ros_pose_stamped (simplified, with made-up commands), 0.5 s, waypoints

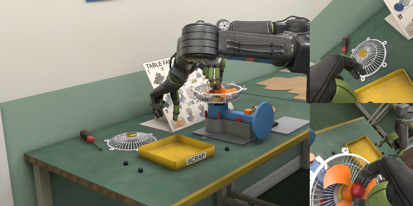R 513 0 192, 0 -2 -100, -27 96 -2, 22, tips 14 28 124, 25 65 125, 6 66 125, -10 40 61, -21 40 55. L 529 274 135, 0 -1 -100, -100 -1 0, 54, tips 15 -12 124, 24 -81 125, 6 -81 125, -10 -41 66, -21 -39 59. Base. Camera -454 1348 557, 67 -70 -25, -73 -68 -5
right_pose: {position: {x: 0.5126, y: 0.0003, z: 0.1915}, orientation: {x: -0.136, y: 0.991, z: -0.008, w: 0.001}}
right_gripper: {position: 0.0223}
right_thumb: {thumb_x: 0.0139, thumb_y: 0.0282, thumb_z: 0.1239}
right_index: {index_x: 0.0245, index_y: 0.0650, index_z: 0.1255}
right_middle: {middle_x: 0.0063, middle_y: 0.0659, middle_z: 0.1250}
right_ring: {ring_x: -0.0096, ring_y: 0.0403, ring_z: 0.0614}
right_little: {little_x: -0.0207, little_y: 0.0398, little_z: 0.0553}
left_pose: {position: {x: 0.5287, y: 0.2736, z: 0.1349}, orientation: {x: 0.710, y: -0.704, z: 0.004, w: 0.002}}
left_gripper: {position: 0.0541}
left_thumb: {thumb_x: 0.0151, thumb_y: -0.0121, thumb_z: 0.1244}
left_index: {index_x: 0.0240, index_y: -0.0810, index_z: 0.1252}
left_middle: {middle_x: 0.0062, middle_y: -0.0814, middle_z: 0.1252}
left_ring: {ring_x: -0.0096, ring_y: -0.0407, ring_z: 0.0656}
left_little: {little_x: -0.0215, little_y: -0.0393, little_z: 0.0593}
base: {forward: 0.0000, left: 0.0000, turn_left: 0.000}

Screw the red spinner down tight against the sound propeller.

right_pose: {position: {x: 0.5108, y: -0.0002, z: 0.1904}, orientation: {x: 0.279, y: 0.960, z: -0.005, w: -0.002}}
right_gripper: {position: 0.0073}
right_thumb: {thumb_x: 0.0180, thumb_y: 0.0432, thumb_z: 0.1199}
right_index: {index_x: 0.0225, index_y: 0.0568, index_z: 0.1234}
right_middle: {middle_x: 0.0062, middle_y: 0.0578, middle_z: 0.1229}
right_ring: {ring_x: -0.0095, ring_y: 0.0411, ring_z: 0.0570}
right_little: {little_x: -0.0211, little_y: 0.0407, little_z: 0.0514}
left_pose: {position: {x: 0.5287, y: 0.2738, z: 0.1350}, orientation: {x: 0.710, y: -0.704, z: 0.004, w: 0.001}}
left_gripper: {position: 0.0542}
left_thumb: {thumb_x: 0.0152, thumb_y: -0.0115, thumb_z: 0.1243}
left_index: {index_x: 0.0242, index_y: -0.0818, index_z: 0.1252}
left_middle: {middle_x: 0.0062, middle_y: -0.0812, middle_z: 0.1252}
left_ring: {ring_x: -0.0096, ring_y: -0.0407, ring_z: 0.0655}
left_little: {little_x: -0.0214, little_y: -0.0391, little_z: 0.0593}
